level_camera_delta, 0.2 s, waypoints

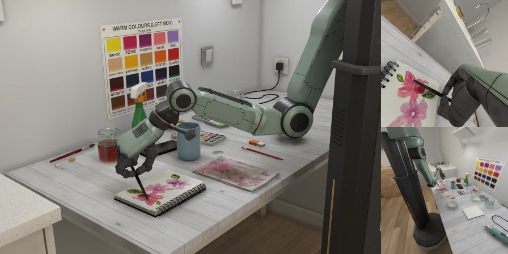R -169 496 1108, -16 94 30, -88 0 -48, 0, tips 22 43 128, 25 64 131, 8 53 82, -14 49 73. Base. Camera 557, -1 31 95, 100 2 0

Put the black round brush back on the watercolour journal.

R505495490501501500500t500502500i500498498m500500500r500500500 B500500500
